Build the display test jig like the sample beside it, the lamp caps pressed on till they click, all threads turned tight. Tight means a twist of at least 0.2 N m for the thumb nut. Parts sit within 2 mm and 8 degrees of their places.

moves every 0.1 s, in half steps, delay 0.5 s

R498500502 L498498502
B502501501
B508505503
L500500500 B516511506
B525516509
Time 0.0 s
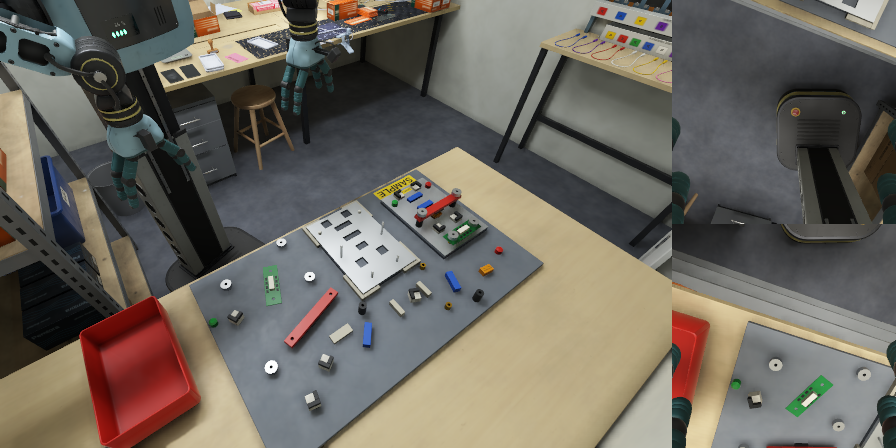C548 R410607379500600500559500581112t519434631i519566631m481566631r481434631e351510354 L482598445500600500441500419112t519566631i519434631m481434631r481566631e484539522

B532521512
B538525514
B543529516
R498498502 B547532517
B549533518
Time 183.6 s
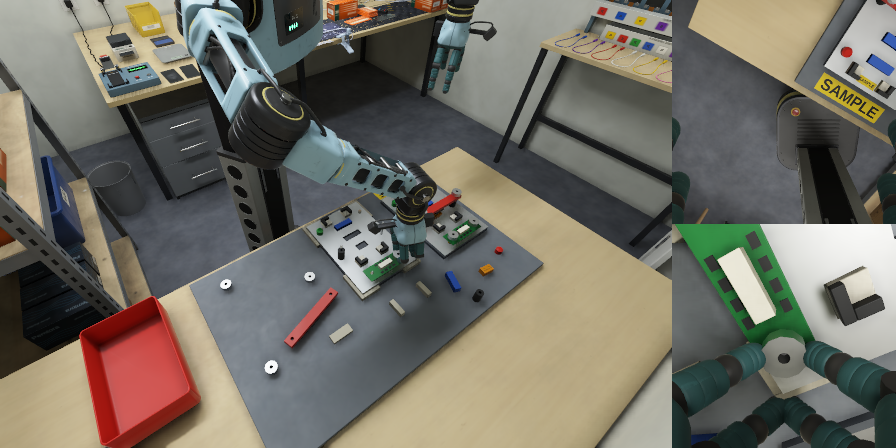C548 R541662373508600501487500599018t518483630i519517631m481505630r481495630e474564357 L571598470500600500457500410112t519566631i519434631m481434631r481566631e558539546

R498496502500502500500
hold
hold
R496498499500526500500
R495498495500548500500
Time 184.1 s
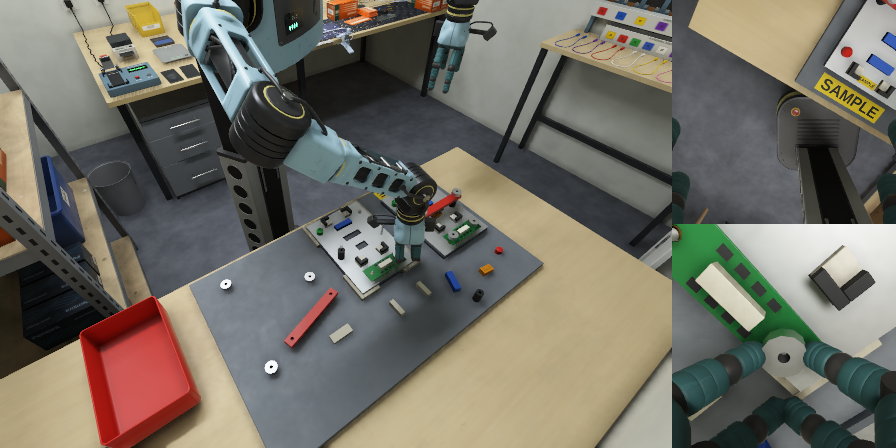C548 R541662372508600499512500599018t519483630i519517631m481505630r481495630e475564357 L571598470500600500457500410112t519566631i519434631m481434631r481566631e558539546

R495498495500546500500
hold
hold
hold
hold
R498496502t499520491i500466481m500471479r500529479
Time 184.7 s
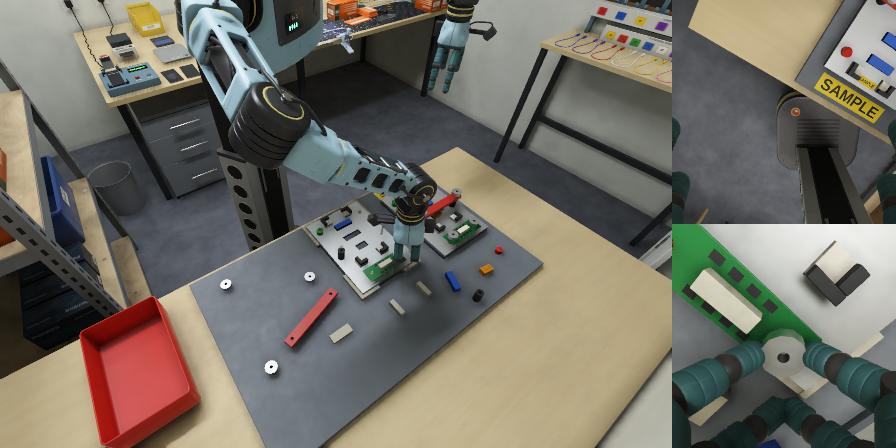C548 R541662371508600498524500597018t519483630i519517631m481505630r481495630e474564357 L571598470500600500457500410112t519566631i519434631m481434631r481566631e558539546

R498494502t500507498i500487496m500489495r500511495
Rt500499500i500501500m500501500r500499500
Rt500497500i500503500m500503500r500497500
Rt500496500i500505500m500505500r500495500
Rt500492500i500507499m500515500r500485500
Rt500492501i500506500m500515501r500485501
Rt500497501i500501500
